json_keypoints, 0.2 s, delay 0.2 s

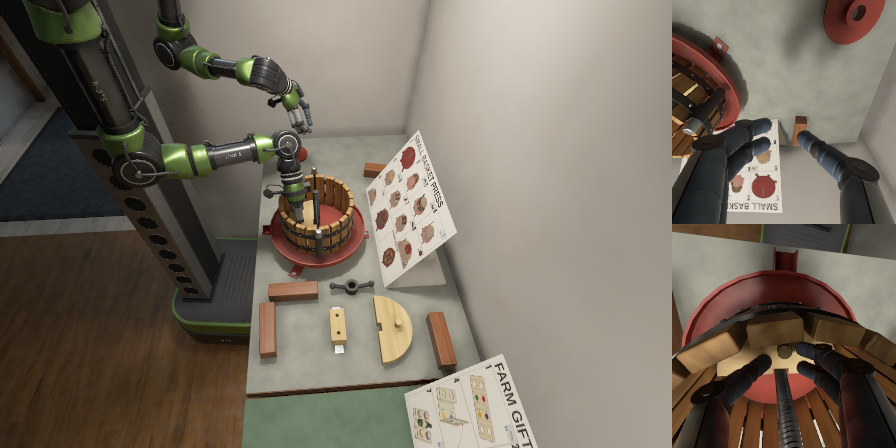R 388 -134 139, 2 13 -99, -26 96 12, 26, tips 0 -22 146, 12 21 147, -12 21 146. L 395 166 242, 41 -7 -91, 18 98 0, 27, tips 0 23 145, 12 -22 146, -12 -22 146. Base. Camera 520 -830 950, -2 63 -78, 100 4 1
{"right": {"points": [386.5, -150.1, 257.7, 394.5, -156.1, 136.0, 382.3, -112.1, 141.7], "thumb": [0.0, -22.1, 145.9], "index": [11.5, 21.2, 146.8], "middle": [-11.5, 20.9, 146.5]}, "left": {"points": [344.8, 174.8, 350.5, 398.8, 189.2, 241.6, 390.3, 142.5, 241.6], "thumb": [0.0, 22.9, 145.4], "index": [11.5, -21.8, 146.5], "middle": [-11.5, -21.6, 146.3]}, "base": [0.0, 0.0, 0.000]}

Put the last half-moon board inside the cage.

{"right": {"points": [367.9, -174.7, 331.2, 392.3, -182.4, 211.8, 383.1, -137.7, 215.8], "thumb": [0.0, -22.0, 145.9], "index": [11.5, 20.8, 146.7], "middle": [-11.5, 20.7, 146.5]}, "left": {"points": [344.9, 175.0, 350.4, 398.9, 189.5, 241.6, 390.4, 142.7, 241.6], "thumb": [0.0, 22.8, 145.4], "index": [11.5, -21.9, 146.4], "middle": [-11.5, -21.7, 146.2]}}
